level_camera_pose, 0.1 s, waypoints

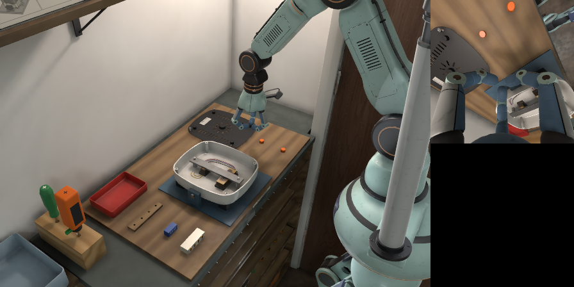R 115 768 1071, 0 100 1, -23 1 -97, 13, tips 0 -17 130, 12 7 128, -12 7 128. Base. Camera 892, 0 61 79, 100 0 0
R529692518500600501477501403013t500500500i500500500m500500500 B500500500

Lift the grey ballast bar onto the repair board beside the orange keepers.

R515693500499600500461500408025t500496503i506504504m494504504
